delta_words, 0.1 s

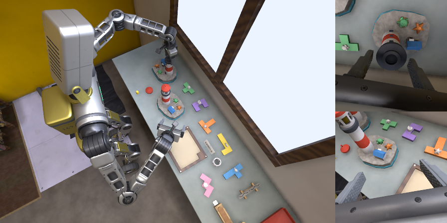R 35 987 332, 24 67 71, 95 0 -32, 110. L 16 995 779, 0 100 1, -42 -1 91, 70. Base. Camera 1175, 0 92 38, 100 0 0

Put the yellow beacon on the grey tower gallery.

R right 0 L up 20 near 2 tipnear 2 ccw 4 tipright 1 close 33 B500500500
